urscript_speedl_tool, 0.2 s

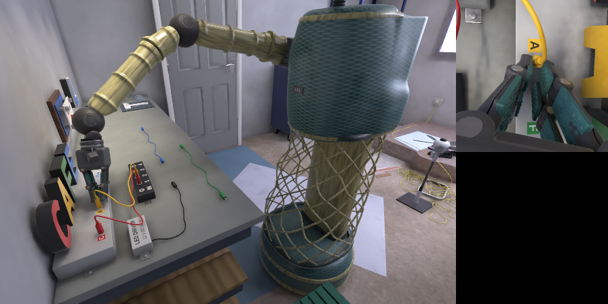R -418 439 573, 6 93 -36, -97 -3 -23, 12. Base. Camera 516, -1 46 89, 100 2 0

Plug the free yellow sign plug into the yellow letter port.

speedl(in_tool([-0.005, 0.001, 0.017, 0.01, -0.01, 0.01]), a=5)
rq_move(255)
set_base([0.000, 0.000, 0.00])
